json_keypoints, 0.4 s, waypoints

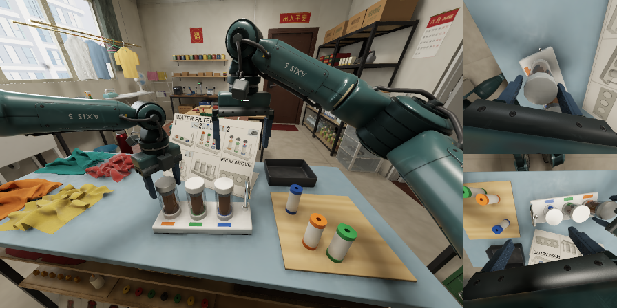R 476 -67 277, 0 0 -100, 0 100 0, 110. L 492 150 139, -1 0 -100, 73 -68 0, 67. Base. Head -5 28. Camera 120 -8 433, 88 -8 -46, -9 -100 0
{"right": {"points": [475.7, -66.8, 396.9, 475.7, -131.8, 276.9, 475.7, -1.8, 276.9]}, "left": {"points": [492.5, 150.4, 259.4, 523.4, 120.5, 139.2, 459.7, 179.4, 139.5]}, "base": [0.0, 0.0, 0.000], "head": [-0.091, 0.480]}

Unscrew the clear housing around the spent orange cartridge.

{"right": {"points": [475.8, -67.1, 397.2, 475.7, -132.1, 277.1, 475.8, -2.1, 277.2]}, "left": {"points": [492.1, 149.8, 259.0, 491.5, 106.4, 139.0, 492.0, 193.2, 139.0]}, "base": [0.6, 0.3, 0.000]}
